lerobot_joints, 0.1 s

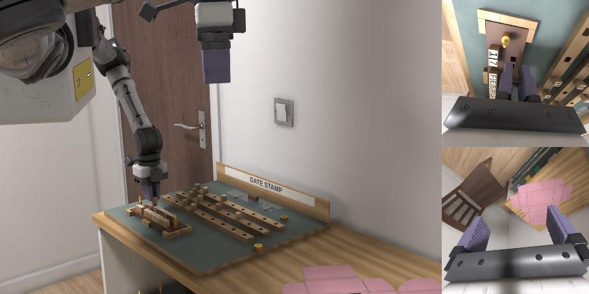R joints 139 75 -120 126 -70 98 -131, 364 -367 1400, 0 0 -100, 0 100 0, 94. L joints 6 78 -72 120 33 -48 6, 181 406 924, 0 0 -100, 83 56 0, 13. Torso joints 661. Base. Camera 332 -1241 1513, 4 96 -26, 100 -5 -4
{"right_j1.pos": 139.1, "right_j2.pos": 75.3, "right_j3.pos": -120.2, "right_j4.pos": 126.1, "right_j5.pos": -70.4, "right_j6.pos": 97.6, "right_j7.pos": -131.1, "right_grip.pos": 100, "left_j1.pos": 6.0, "left_j2.pos": 78.3, "left_j3.pos": -71.6, "left_j4.pos": 119.8, "left_j5.pos": 33.1, "left_j6.pos": -47.6, "left_j7.pos": 6.2, "left_grip.pos": 14, "t1.pos": 660.8, "forward.pos": 0.0, "left.pos": 0.0, "turn_left.pos": 0.0}

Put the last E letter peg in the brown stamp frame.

{"right_j1.pos": 139.1, "right_j2.pos": 75.3, "right_j3.pos": -120.2, "right_j4.pos": 126.1, "right_j5.pos": -70.4, "right_j6.pos": 97.6, "right_j7.pos": -131.1, "right_grip.pos": 100, "left_j1.pos": 5.6, "left_j2.pos": 77.4, "left_j3.pos": -71.8, "left_j4.pos": 119.2, "left_j5.pos": 32.1, "left_j6.pos": -47.9, "left_j7.pos": 6.7, "left_grip.pos": 0, "t1.pos": 660.9, "forward.pos": 0.0, "left.pos": -0.1, "turn_left.pos": 0.0}
